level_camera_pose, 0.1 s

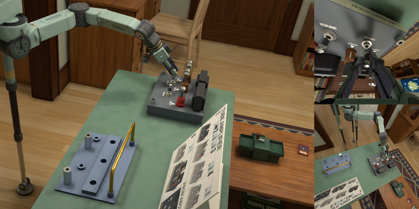R 168 839 1548, 61 79 10, -15 0 99, 19. Base. Camera 960, 6 55 83, 99 -11 0
R542710637561579510485500599019 B500500500

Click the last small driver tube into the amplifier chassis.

R542713637561579510485499599000
